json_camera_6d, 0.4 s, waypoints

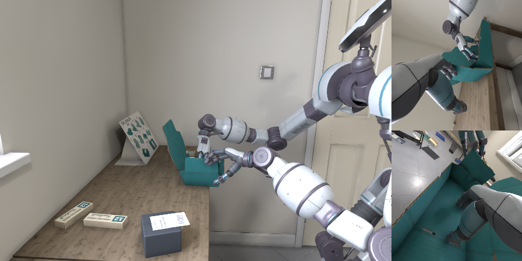R 34 199 1431, -15 96 24, -14 22 -97, 90, tips 21 3 153, 30 113 155, 6 113 154. L 76 174 1140, -77 59 24, 23 62 -75, 90, tips 21 -3 153, 29 -113 155, 6 -113 154. Base. Camera 1333, 1 -97 -24
{"right": {"position": [0.034, 0.199, 1.431], "rotation": [0.979, 0.176, -0.103, -0.141, 0.219, -0.965], "gripper": 0.090, "thumb": [0.021, 0.003, 0.153], "index": [0.030, 0.113, 0.155], "middle": [0.006, 0.113, 0.154]}, "left": {"position": [0.076, 0.174, 1.140], "rotation": [0.590, 0.524, 0.614, 0.235, 0.617, -0.751], "gripper": 0.090, "thumb": [0.021, -0.003, 0.153], "index": [0.029, -0.113, 0.155], "middle": [0.006, -0.113, 0.154]}, "base": [0.000, 0.000, 0.000]}

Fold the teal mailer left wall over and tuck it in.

{"right": {"position": [0.033, 0.212, 1.435], "rotation": [0.980, 0.169, -0.103, -0.135, 0.189, -0.973], "gripper": 0.088, "thumb": [0.024, 0.005, 0.154], "index": [0.031, 0.113, 0.155], "middle": [0.006, 0.114, 0.154]}, "left": {"position": [0.087, 0.168, 1.169], "rotation": [0.603, 0.230, 0.764, 0.414, 0.728, -0.546], "gripper": 0.090, "thumb": [0.021, -0.002, 0.153], "index": [0.030, -0.113, 0.155], "middle": [0.006, -0.113, 0.154]}, "base": [0.000, 0.000, 0.000]}
